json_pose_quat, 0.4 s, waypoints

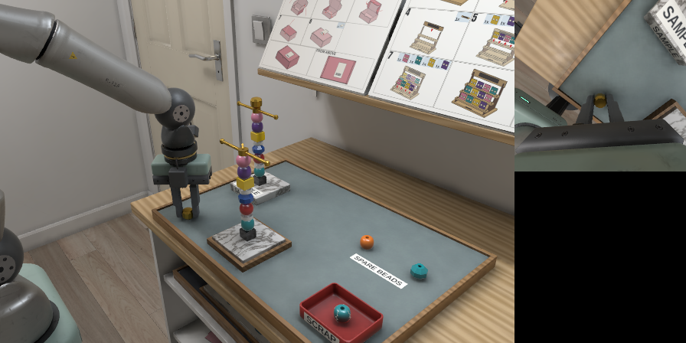R 405 -43 39, 0 0 -100, 74 -67 0, 24. Camera 30 -779 525, 54 71 -44, 78 -62 -4
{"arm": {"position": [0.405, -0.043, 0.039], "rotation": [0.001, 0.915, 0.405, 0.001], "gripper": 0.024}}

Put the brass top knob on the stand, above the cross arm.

{"arm": {"position": [0.405, -0.047, 0.078], "rotation": [0.001, 0.914, 0.406, -0.002], "gripper": 0.000}}
